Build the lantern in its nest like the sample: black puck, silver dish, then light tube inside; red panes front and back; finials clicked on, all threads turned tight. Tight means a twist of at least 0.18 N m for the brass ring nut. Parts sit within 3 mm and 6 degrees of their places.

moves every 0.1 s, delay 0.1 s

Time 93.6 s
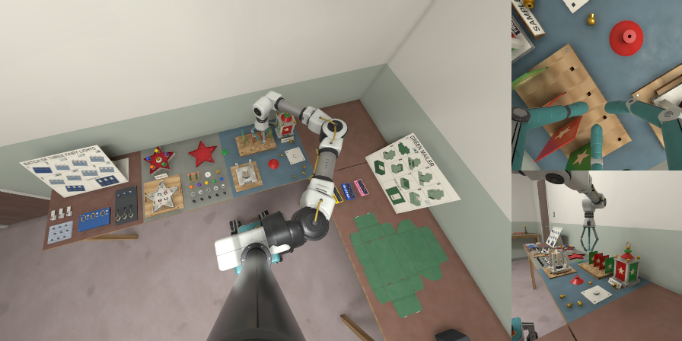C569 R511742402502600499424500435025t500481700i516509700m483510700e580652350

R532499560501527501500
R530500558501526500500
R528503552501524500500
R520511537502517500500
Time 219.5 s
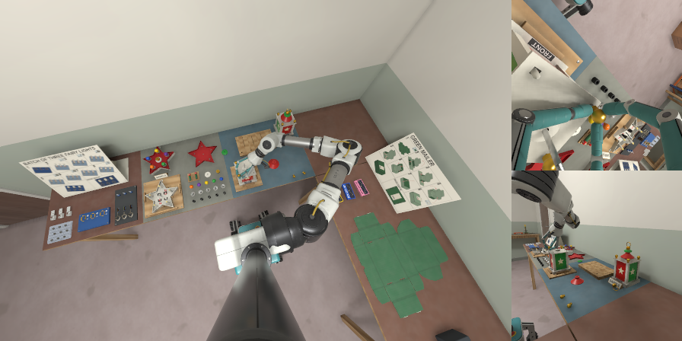C569 R476741338443576468436435460016t500487699i513508699m487507699e601669337

Rt500501500i496499499m504499499
R499498499t500500501i500500501m501500500
R499497499t500499500i501500500m499501500
R499496499t500498500i501501500m499501500
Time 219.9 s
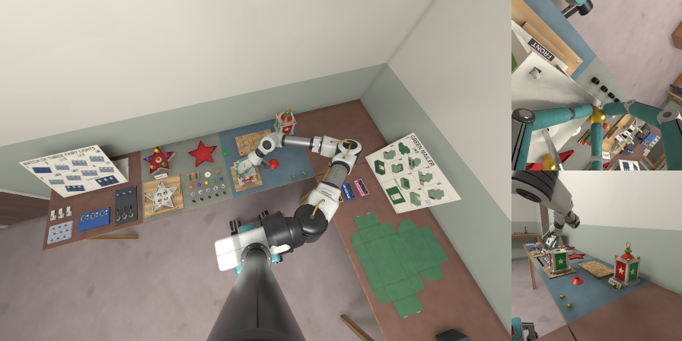C569 R476741338443576468436435460017t500487700i514508699m487508699e601669337

R499496498t500497499i502501499m498501499
R499496498t500497500i502502500m498501500
Rt500496500i502501500m498501500
hold
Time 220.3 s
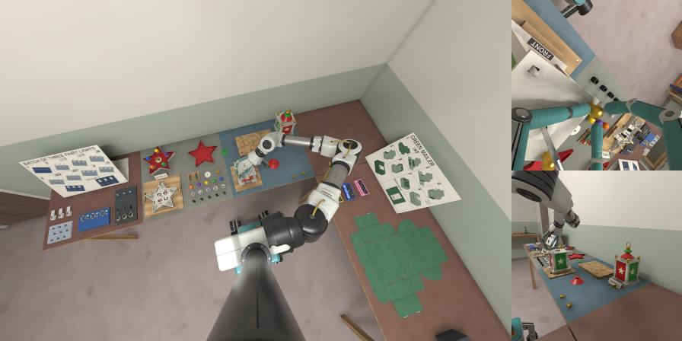C569 R476740337443576468436435460022t500484699i516509699m485509699e601669337

R499499499
hold
hold
R505489502t500498500i501501501m498501501
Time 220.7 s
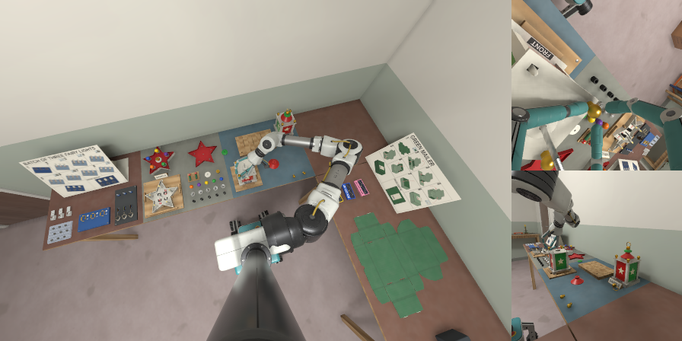C569 R476740338443576468436435460025t500481700i517510699m484509699e601669337

R511477505
R517461506502499500500i501501500
R522454505506497501500
R533471502514492502500e532480475
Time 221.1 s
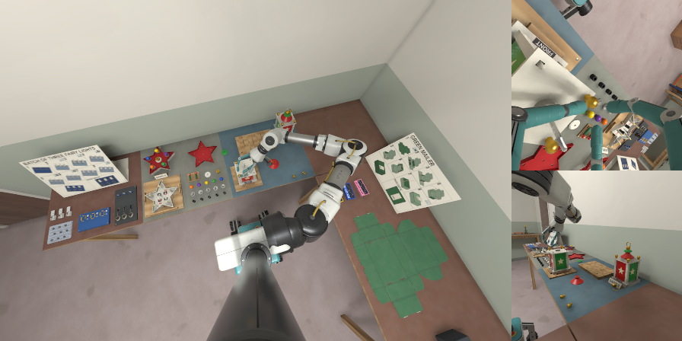C569 R480732339443576469436435459029t500479700i518510700m482510700e604666335

R544496498523487503500
R553516496529484502500
R556524495531482501500
R557526495532481499500
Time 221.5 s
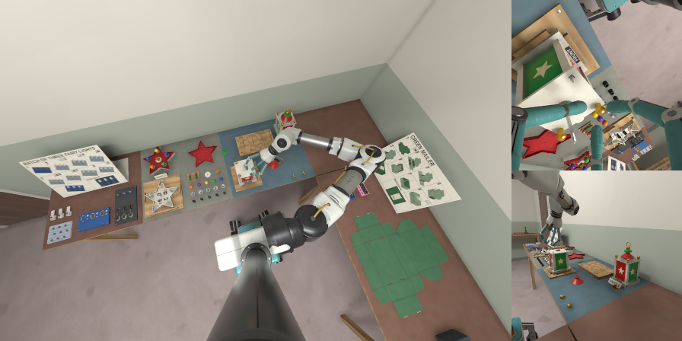C569 R495731341444581481445447435029t500479700i518511699m482510700e616661325

R556527495532480498500
R556527496532480496500
R556527495531480495500
R556527495530480493500
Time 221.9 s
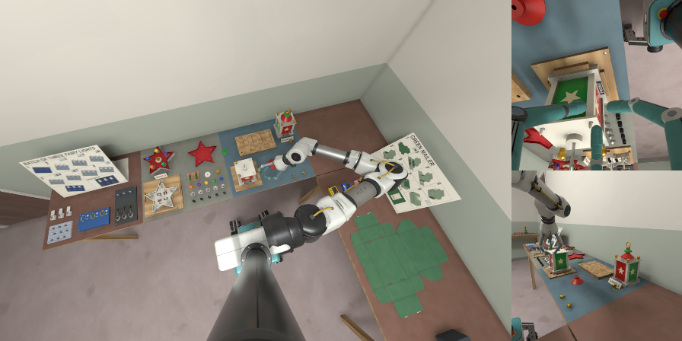C569 R514741341448585501462478410029t500479700i518511699m482510700e629658306

R556528495530480492500
R555528495530480490500
R555528496529480488500e515484447
R555528495528479486500
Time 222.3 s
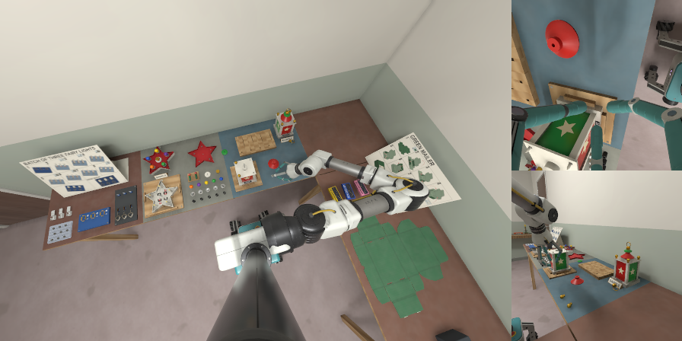C569 R534751342453586520485514402029t500479700i518511699m482510700e636653287

R555528496528480485500
R556529495527480484500
R555528496527481483500
R553528496525482482500
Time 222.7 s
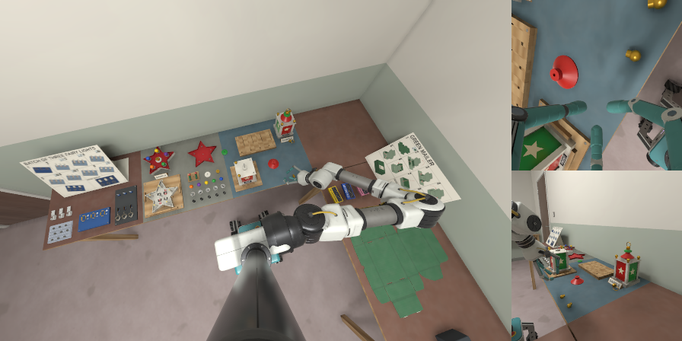C569 R554761342461584538512545412029t500479700i518511699m482510700e639648273

R547528498523483482500
R531528503516488486500
R515525508510492491500
R504517508
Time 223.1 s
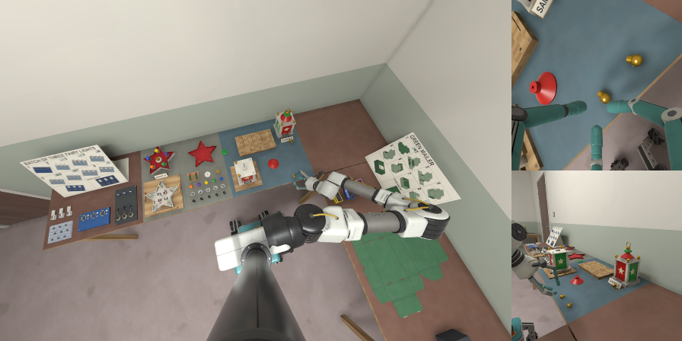C569 R568770343468580552536561429029t500479700i518511699m482510700e640648265

R500509505502499497500
hold
hold
R499499499
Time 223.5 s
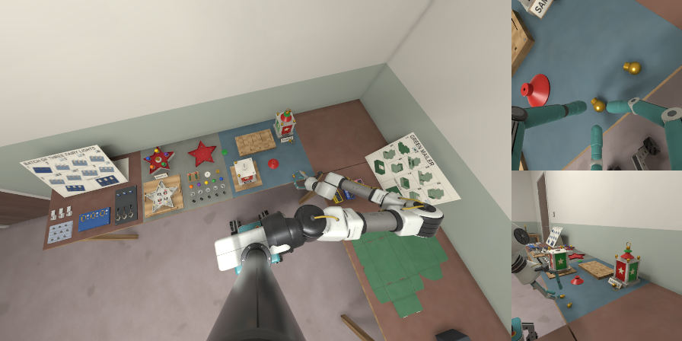C569 R569774345469579553540561432029t500479700i518511699m482510700e640652266

hold
R497502501500503500500
R494508503499507500500
R491513507499510500500
R490516511499509500500
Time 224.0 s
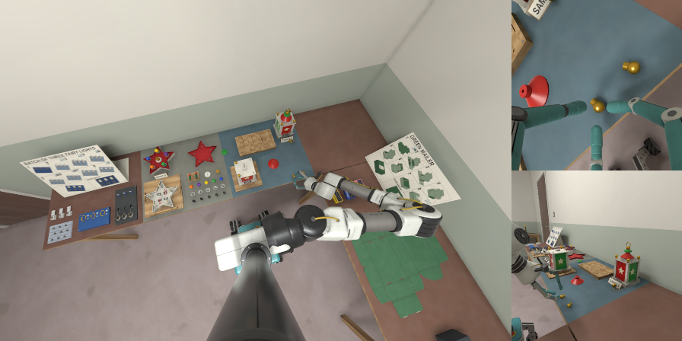C569 R569775346471579554538561430029t500479700i518511699m482510700e640655266

R491517512500507500500
R493515511
R495511508
hold
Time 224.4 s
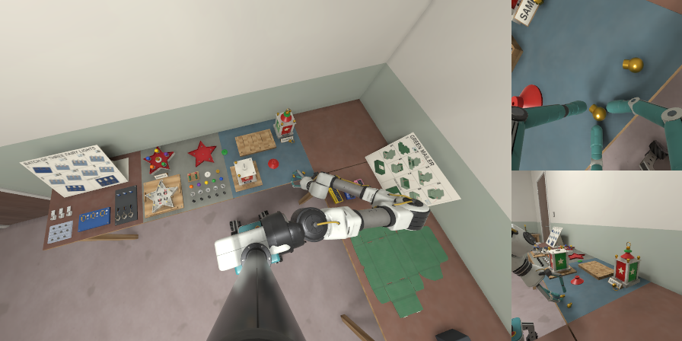C569 R567780349476579556531561427029t500479700i518511699m482510700e639661272

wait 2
Rm499503501
Ri501503502m499504501
Rt500503500i499502502m502502501
Rt500505500i497500501m504500501
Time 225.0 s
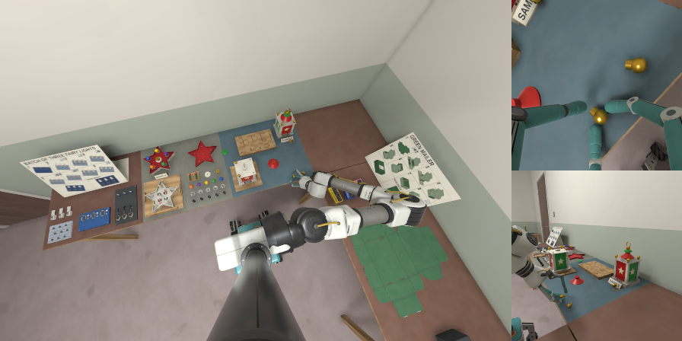C569 R566782351476579556531561427027t500479700i517508699m483508699e639662275

Rt500505500i496499501
Rt500505500i495499500m505499500
Rt500505500i499502500m501501500
Rt500501500i498501500m502501500
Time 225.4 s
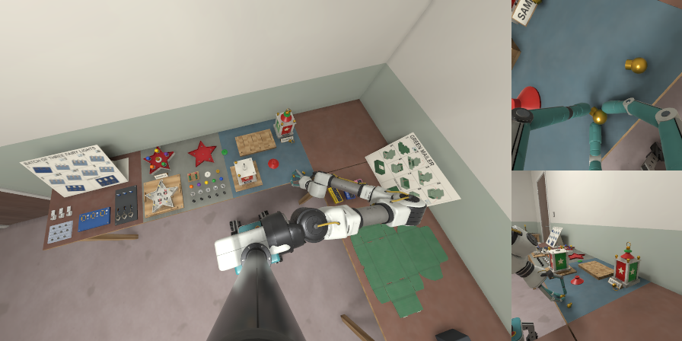C569 R566782351476579556531561427018t500485700i514506700m486506700e639662275

Rt500504498i493498498m507498498
Rt500504498i491497498m509497498
Rt500505498
Rt500504499m508498498
